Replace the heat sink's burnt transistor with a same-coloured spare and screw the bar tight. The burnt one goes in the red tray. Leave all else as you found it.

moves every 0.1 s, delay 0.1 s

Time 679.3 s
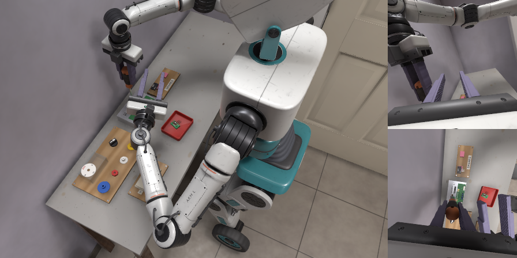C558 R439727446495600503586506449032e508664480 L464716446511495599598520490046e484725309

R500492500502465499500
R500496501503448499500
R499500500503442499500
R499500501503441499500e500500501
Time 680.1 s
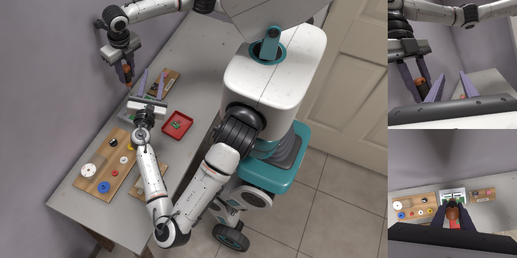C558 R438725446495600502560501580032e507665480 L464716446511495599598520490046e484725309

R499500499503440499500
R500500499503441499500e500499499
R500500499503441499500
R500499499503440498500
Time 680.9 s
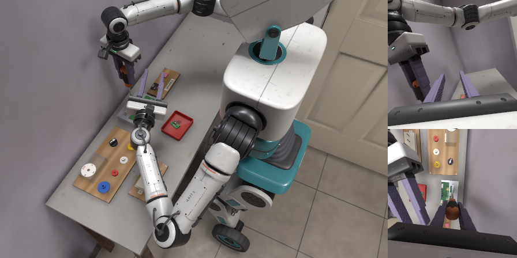C558 R438726445496600502412495548032e507667480 L464716446511495599598520490046e484725309

R500505500500505500500
R500502500
hold
hold
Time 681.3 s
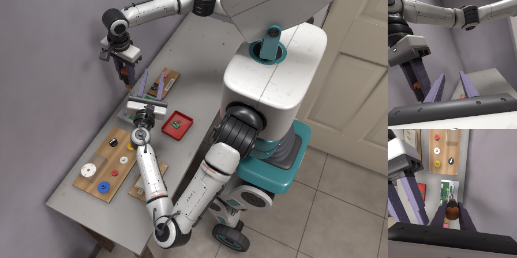C558 R438727445495600502414495552032e507667480 L464716446511495599598520490046e484725309

R500502500498522500500
R500503501497544501500
R500503501497553501500e501498502
R499503500497554501500
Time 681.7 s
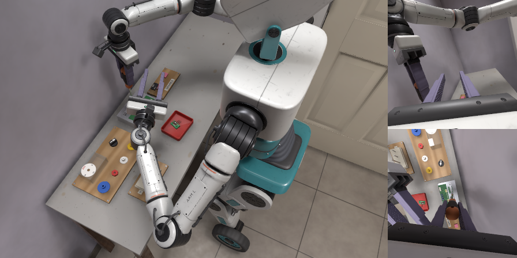C558 R438727446495600502442496582032e507667480 L464716446511495599598520490046e484725309

R500503500497554501500
R500503501497554501500
R500503501497555501500e501499502
R500503501497555501500
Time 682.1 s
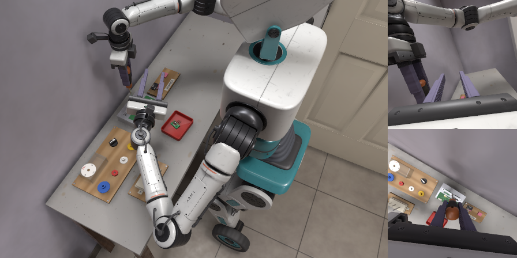C558 R438727446495600502518499598032e507667481 L464716446511495599598520490046e484725309

R500503500497554501500
R500503500497554501500
R501503500497554501500e500498501
R501503500497554501500
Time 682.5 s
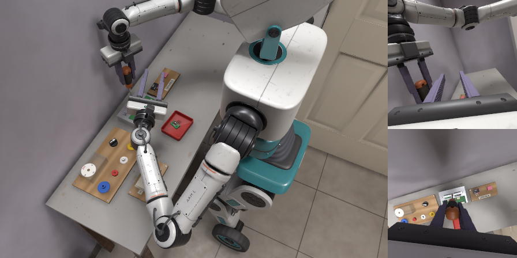C558 R438727446495600502583503555032e507666481 L464716446511495599598520490046e484725309

R501503500497554501500
R500503500497554501500
R500503500498554501500e500498498
R500502500498550501500
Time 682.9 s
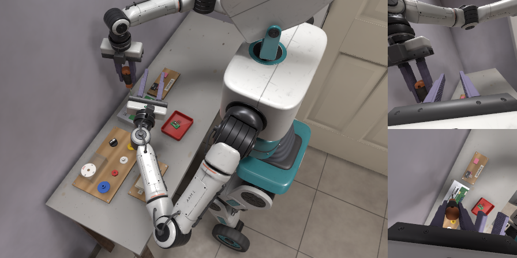C558 R439727446495600503595506469032e507665481 L464716446511495599598520490046e484725309

R500498500499524501500
R500493501500493500500
R500493501502466499500
R500496500503449499500e500497499
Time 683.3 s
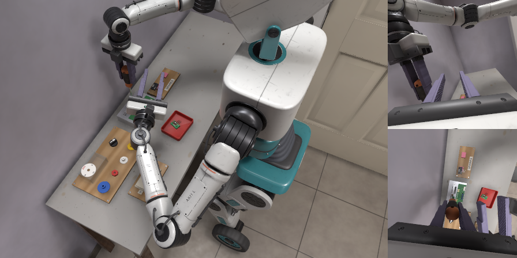C558 R439726446495600503592506462032e508665481 L464716446511495599598520490046e484725309

R499499499503442499500e500500500
R499499500503440498500
R499501500503440498500e500502499
R499500500503440498500
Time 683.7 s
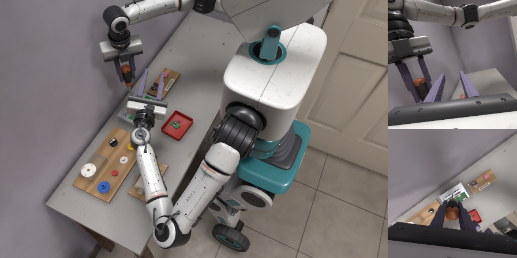C558 R438725446495600502583503555032e507665481 L464716446511495599598520490046e484725309

R499499500503440499500
R500500500503441499500
R500500500503441498500e500501498
R500500499503440498500
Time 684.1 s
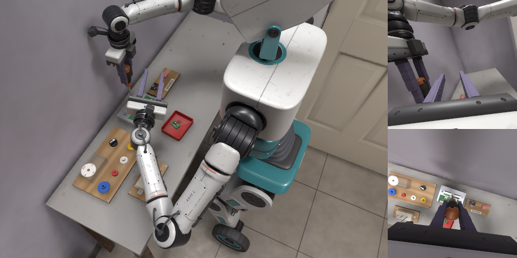C558 R438725446495600502520499598032e507666481 L464716446511495599598520490046e484725309

R499500499503440499500e500499498
R500501499503440499500
R500501499503440499500
R500502499503445499500
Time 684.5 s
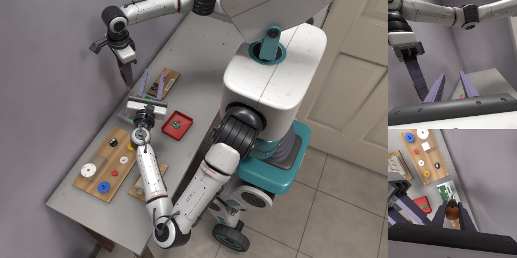C558 R438725445496600502436496577032e507666479 L464716446511495599598520490046e484726309

R500505500
R500507500500500500500e500501501
R500505500499527500500e501499500
R500503501498545501500e500499501
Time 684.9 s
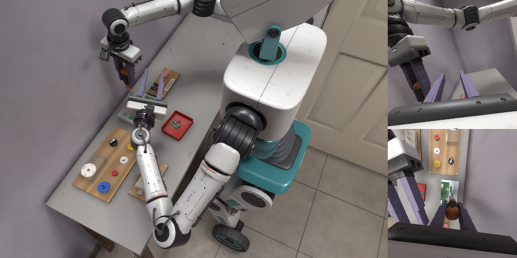C558 R438727445495600502422495562032e507667479 L464716446511495599598520490046e484725309

R500503501497552501500
R500503501497554501500
R500503501497554501500e500501502
R500503501497554501500
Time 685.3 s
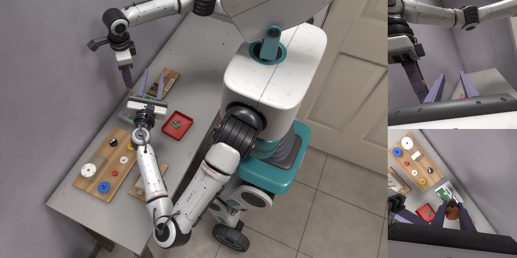C558 R438727446495600502479497598032e507667480 L464716446511495599598520490046e484725309

R500503501497555501500e501499502
R500503501497555501500
R501503500497554501500
R501503500497554501500e501499502
